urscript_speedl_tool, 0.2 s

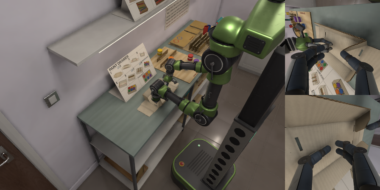R 136 1179 1120, -39 77 -51, -45 -64 -62, 11, tips 0 -13 143, 12 15 147, -12 15 147. L 113 1112 1020, 29 67 68, -41 73 -55, 40, tips 0 29 146, 12 -28 146, -12 -28 147. Base. Camera 2062, -1 74 68, 100 2 0

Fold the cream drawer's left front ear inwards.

speedl(in_tool([0.000, 0.000, 0.000, 0.00, 0.00, 0.00]), a=5) # right
rq_move(157) # right
set_thumb([0.000, 0.000, 0.000]) # right
set_index([0.000, 0.000, 0.000]) # right
set_middle([0.000, 0.000, 0.000]) # right
speedl(in_tool([-0.113, 0.112, -0.138, -0.35, 0.17, 0.06]), a=5) # left
rq_move(174) # left
set_thumb([0.000, 0.000, 0.000]) # left
set_index([0.000, 0.000, 0.000]) # left
set_middle([0.000, 0.000, 0.000]) # left
set_base([0.000, 0.000, 0.00])
